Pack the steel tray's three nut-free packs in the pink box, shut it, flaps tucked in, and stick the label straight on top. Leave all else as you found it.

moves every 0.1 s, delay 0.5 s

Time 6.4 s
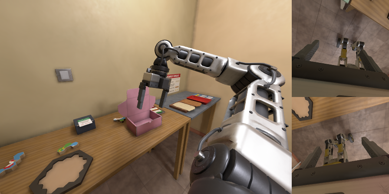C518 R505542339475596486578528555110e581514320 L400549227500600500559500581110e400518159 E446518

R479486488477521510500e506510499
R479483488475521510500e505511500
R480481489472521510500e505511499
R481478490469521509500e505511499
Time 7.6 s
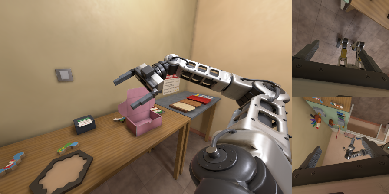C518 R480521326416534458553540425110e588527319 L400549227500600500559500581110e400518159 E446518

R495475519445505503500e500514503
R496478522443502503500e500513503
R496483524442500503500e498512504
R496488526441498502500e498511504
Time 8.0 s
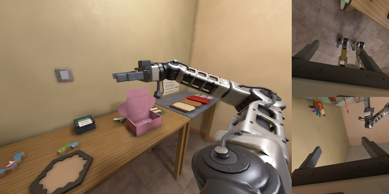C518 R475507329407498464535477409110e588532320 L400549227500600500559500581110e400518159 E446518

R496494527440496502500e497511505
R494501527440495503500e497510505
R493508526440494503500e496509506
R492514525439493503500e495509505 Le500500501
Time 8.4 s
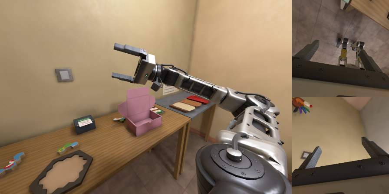C518 R473497338406471483534416457110e588538322 L400549227500600500559500581110e400518159 E446518

R491520522439493503500
R489526518440494503500
R488532513440494502500
R488535507441495501500
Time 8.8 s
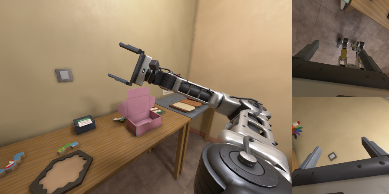C518 R470497350407463508537417543110e586542324 L400548227500600500559500581110e400517159 E446518

R487540502441496500500
R487545497441499498500e492502506
R489551493443502493500e489502508
R492550492459504483500e487496510
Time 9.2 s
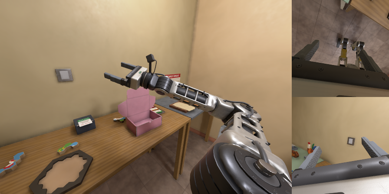C518 R466508358407477528532488594110e583546327 L400548227500600500559500581110e400517159 E446518

R497541497485501474500e485489511
R501527501505494472500
R504516502515489473500
R505511501517487475500
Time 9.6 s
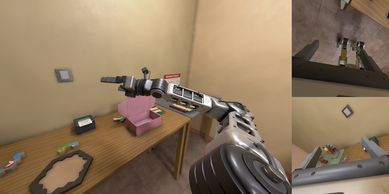C518 R461528357406510533532565569110e580546330 L400548227500600500559500581110e400517159 E446518

R505510500516485477500
R505510498516483478500e488485506 Le500500500
R506511497515482478500
R507510497514481478500
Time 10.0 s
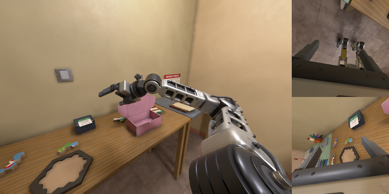C518 R460541357416547529552550570110e574541334 L400548227500600500559500581110e400517159 E446518

R507511496512480478500
R507510495510479479500
R508509494509478480500
R508507494508478481500
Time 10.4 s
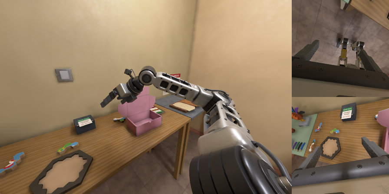C518 R463546356430567523542514590110e568535337 L400549227500600500559500581110e400518159 E446518

R508506494507479482500e487484502
R509504494505480484500
R509502494504480485500
R509502494503480486500
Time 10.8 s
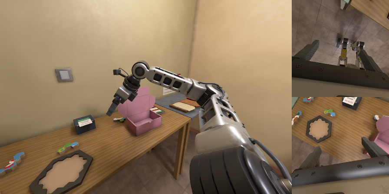C518 R466550354448584516512489599110e562529339 L400549227500600500559500581110e400518159 E446518

R508500494502481487500
R508499495502482488500
R507499495501484490500e491489499
R507498495500485491500
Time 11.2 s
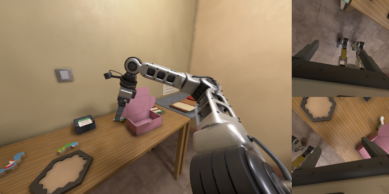C518 R470552351467594510477482596110e557524340 L400549227500600500559500581110e400518159 E446518

R506497495500486491500
R505498496499488492500
R505498497499489494500
R505498497499490495500
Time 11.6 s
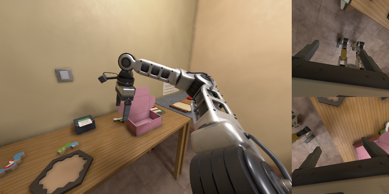C518 R474552349482598505448486585110e552520340 L400549227500600500559500581110e400518159 E446518

R504498497499492495500
R503498497500494496500
R502499498500495497500e498495499
R501499499499497498500
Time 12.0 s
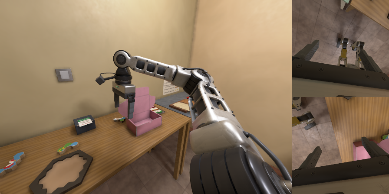C518 R476551347493600502432494573110e549517340 L400548227500600500559500581110e400518159 E446518

hold
R500500500500499500500
hold
hold
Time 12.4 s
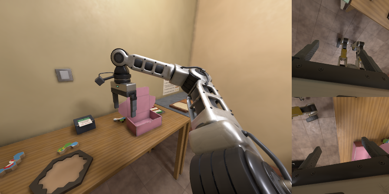C518 R478550346499600500424499565110e547516340 L400549227500600500559500581110e400518159 E446518

hold
B500500497
B500500492
B500500486
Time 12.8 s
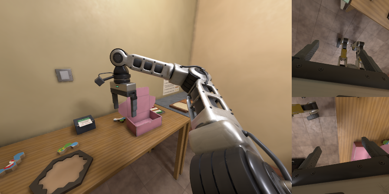C518 R478550346500600500423500564110e547515340 L400549227500600500559500581110e400518159 E446518

B500500480
B501500475
R501500500 B501500470
L500500501 B501500465
R501500500500501500500 B500500460
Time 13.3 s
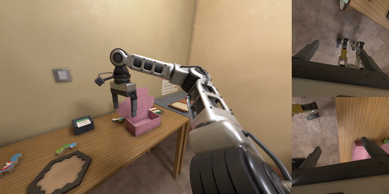C518 R478550346500600500423500564110e547515340 L400549227500600500559500581110e400518159 E446518

B500500456
B501500451
B501500447
B501500442
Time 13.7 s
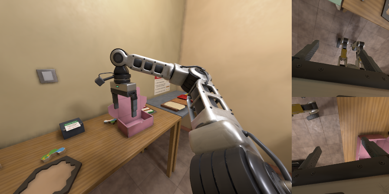C518 R478550346500600500423500564110e547516340 L400549227500600500559500581110e400518159 E446518

R501500500 B501500438
B501500435
L500500501 B501500432
B502500428
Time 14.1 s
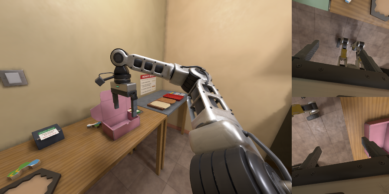C518 R478550346500600500424500564110e547516340 L400549227500600500559500581110e400518159 E446518

B502500425
B501500423
R501500500 B501500421
B501500419
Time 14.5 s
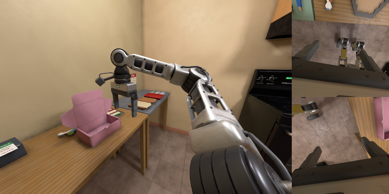C518 R478550346500600500424500564110e547516340 L400549227500600500559500581110e400518159 E446518

B502500418
B502500417
B502500416
B501499415
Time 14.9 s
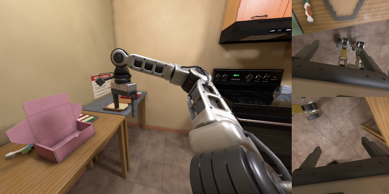C518 R478550346500600500424500564110e547516340 L400549227500600500559500581110e400518159 E446518

B501499415
B501500416
L500500500 B502500417
B502500417
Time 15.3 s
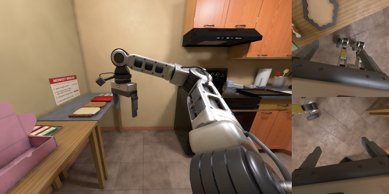C518 R478550346500600500424500564110e548516340 L400549227500600500559500581110e400518159 E446518

B501500418
B501500420
B501500423
B501500425
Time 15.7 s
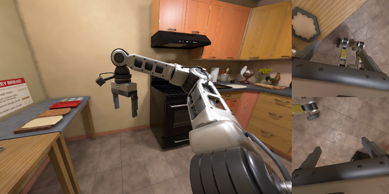C518 R478550346500600500424500564110e547516340 L400549227500600500559500581110e400518159 E446518

B501500428
B502500431
B502500434
R499500500 B501500437
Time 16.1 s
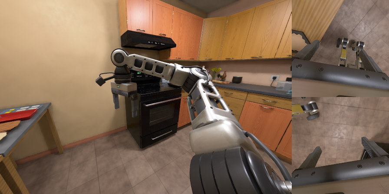C518 R478550346500600500424500564110e547516340 L400549227500600500559500581110e400518159 E446518

B501500441
B501500446
B501500450
L500500499 B500500454
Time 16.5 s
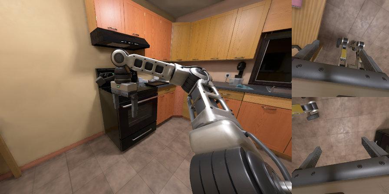C518 R478550346500600500424500564110e548516340 L400549227500600500559500581110e400518159 E446518

B500500459
B501500464
R499500500 B501500469
B501500474
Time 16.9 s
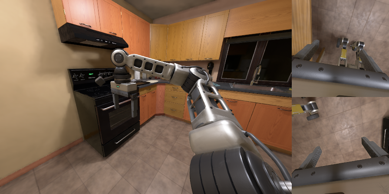C518 R478550346500600500424500564110e547516340 L400549227500600500559500581110e400518159 E446518

B500500479
B500500485
R499500499 L500500499 B500500490
hold
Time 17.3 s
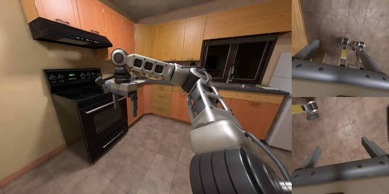C518 R478550346500600500424500564110e547516340 L400549227500600500559500581110e400518159 E446518

B501500502
B504500508
B508500513
B511500519
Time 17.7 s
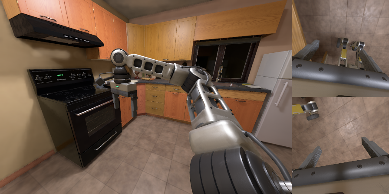C518 R478550346500600500424500564110e547516340 L400549227500600500559500581110e400518159 E446518

B514500526
R499500500500499500500 L500500499 B517500532
B520501537
B524501542
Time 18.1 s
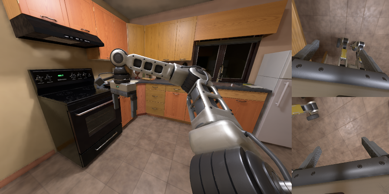C518 R478550345500600500424500564110e547516340 L400549227500600500559500581110e400518159 E446518

B526501547
L499501500 B529501552
B531502557
R499500500 B534502561
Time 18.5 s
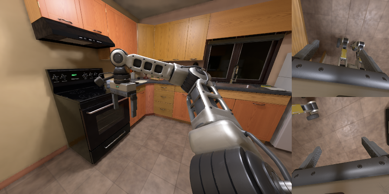C518 R478550345500600500423500564110e547515340 L400549227500600500559500581110e400518159 E446518

B536502565
B538502569
B539503573
B541503576
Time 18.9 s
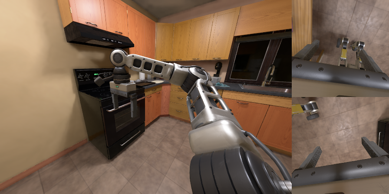C518 R477550346500600500423500564110e546515340 L400549227500600500559500581110e400518158 E446518

R499499499 L500500499 B543503578
B544503579
B544504581
B545504583
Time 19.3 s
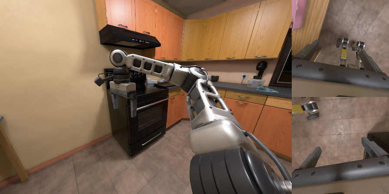C518 R477550346500600500423500564110e546515340 L400549227500600500559500581110e400518158 E446518

B546504584
B546503584
B546503584
B545503583
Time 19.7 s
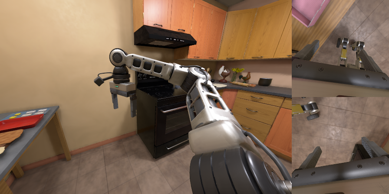C518 R477550345500600500423500564110e546515340 L400549226500600500559500581110e400518158 E446518

B545504582
B544504581
B543503579
B542503576
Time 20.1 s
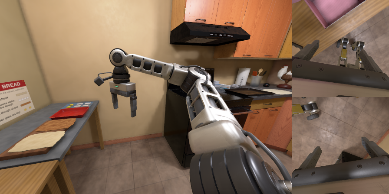C518 R477550345500600500423500564110e546515340 L400549226500600500559500581110e400518158 E446518

B541503574
B539502571
B537502567
R501500500 B534502563
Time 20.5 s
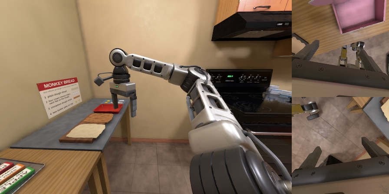C518 R477550345500600500423500564110e546515340 L400549226500600500559500581110e400518158 E446518

B532502560
B530502555
B528501550
B525501545
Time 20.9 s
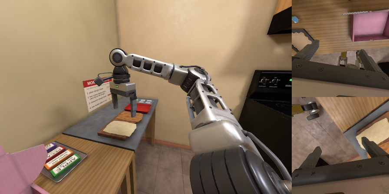C518 R477550345500600500423500564110e546515340 L400549226500600500559500581110e400518158 E446518

R501500500 B522501540
L500500500 B519501534
B515500529
B512500523
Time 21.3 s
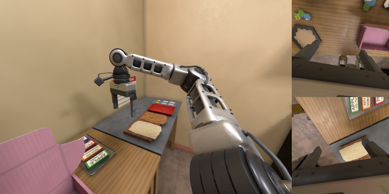C518 R477550345500600500423500564110e547515340 L400549226500600500559500581110e400518158 E446518

L501499501 B509500517
R501500500 B506500511
hold
hold
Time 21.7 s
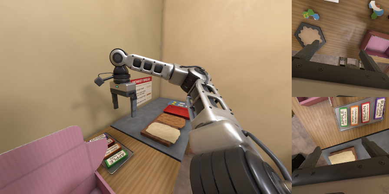C518 R478550345500600500423500564110e547515340 L400549227500600500559500581110e400518158 E446518

R501499500
hold
hold
hold
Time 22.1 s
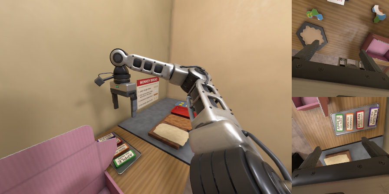C518 R478550346500600500423500564110e547515340 L400549227500600500559500581110e400518159 E446518

E505503
E525516
E557536
E591557
E616573
E626580
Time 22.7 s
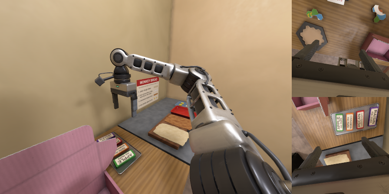C518 R478550346500600500423500564110e547516340 L400549227500600500559500580110e400518159 E446518

E620576
E598562
E563540
hold
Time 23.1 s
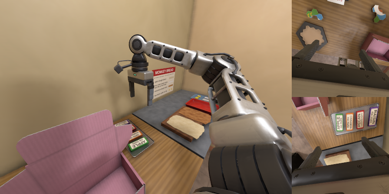C528 R510546348500600500442500582110e575512325 L404545254500600500578500562110e386514188 E461527

hold
hold
hold
hold
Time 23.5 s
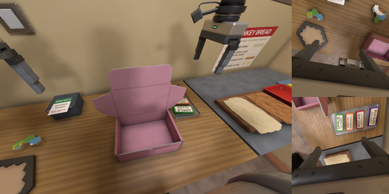C546 R567539331500600500488500599110e613504280 L429538299500600500598500517110e382507250 E490545

hold
R500516500500502500460
R499533500500504500460
R500544501499505500460
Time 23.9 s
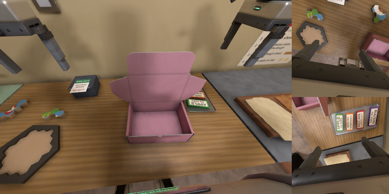C548 R574538327500600500495500600110e616503272 L434537305500600500599500510110e384506259 E494548

R499548501499506501485
R498550500500507501500e505514499
R498549499500507500500e504511499
R498549498500506499500e502511502
R498549499501506499500
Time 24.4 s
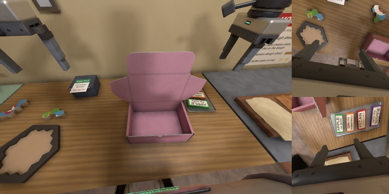C548 R574550327500600500500500600061e618508272 L434537305500600500599500510110e384506259 E494548

R499543499501504500500
R499535499500503500500
R500520500
R500506500
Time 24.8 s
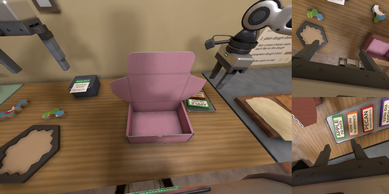C548 R573572327500600499510501599056e620514273 L434537305500600500599500510110e384506259 E494548

hold
hold
hold
hold
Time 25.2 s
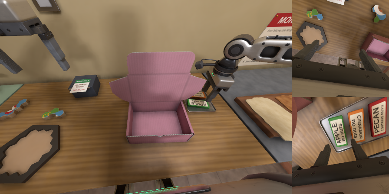C548 R572587327500600499515501599056e620518274 L434537305500600500599500510110e384506259 E494548

R500510500
R499521499
R499525499
R500523499
R500519499e501511501
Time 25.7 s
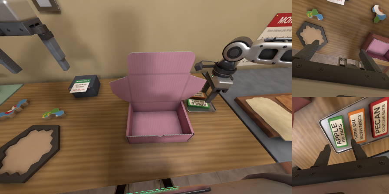C548 R573587327500600500515500599056e620518274 L434537305500600500599500510110e384506259 E494548

R500514500
R500508500
R500502500501499500500
R500500500
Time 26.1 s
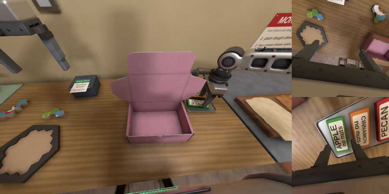C548 R572597326500600500515500599056e619521276 L434537305500600500599500510110e384506259 E494548

hold
R500500500500500500497
R500500500500500500496
R500500500500500500497
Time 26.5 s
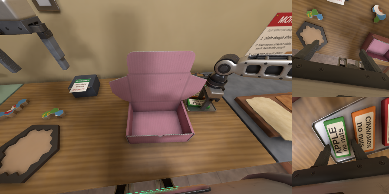C548 R572600326500600500515500599056e619523276 L434536305500600500599500510110e384505259 E494548

hold
R500500500500500500497
hold
R500500500500500500497
